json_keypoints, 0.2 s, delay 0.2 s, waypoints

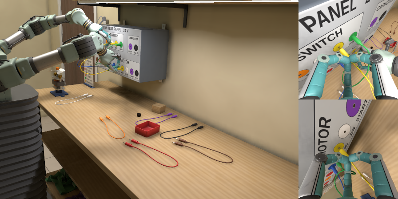R 685 -76 220, 68 16 -72, -73 14 -67, 1, tips 0 -6 129, 9 4 132, -9 4 132. L 684 0 360, 61 -49 -62, -32 -87 37, 0, tips 0 10 133, 4 -2 130, -8 -6 133. Base. Camera -95 -1374 533, 59 74 -31, 79 -61 5
{"right": {"points": [603.1, -94.9, 305.9, 692.5, -77.1, 227.1, 676.8, -74.2, 212.9], "thumb": [0.0, -6.4, 128.7], "index": [9.1, 4.2, 132.0], "middle": [-8.9, 3.9, 132.3]}, "left": {"points": [610.6, 59.3, 435.3, 680.3, -8.6, 364.2, 686.8, 9.1, 356.7], "thumb": [0.0, 10.1, 133.4], "index": [3.5, -2.0, 129.9], "middle": [-8.2, -6.3, 132.8]}, "base": [0.0, 0.0, 0.000]}

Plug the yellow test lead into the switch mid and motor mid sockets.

{"right": {"points": [618.1, -97.2, 305.0, 707.9, -79.4, 226.7, 693.3, -76.5, 213.3], "thumb": [0.0, -1.9, 126.0], "index": [-3.9, -1.9, 121.8], "middle": [5.0, -2.3, 121.2]}, "left": {"points": [627.0, 61.1, 433.1, 697.2, -6.3, 362.2, 703.5, 11.1, 354.7], "thumb": [0.0, -1.0, 125.4], "index": [-6.3, 3.9, 121.9], "middle": [4.9, 2.7, 121.8]}, "base": [0.1, -0.1, 0.000]}
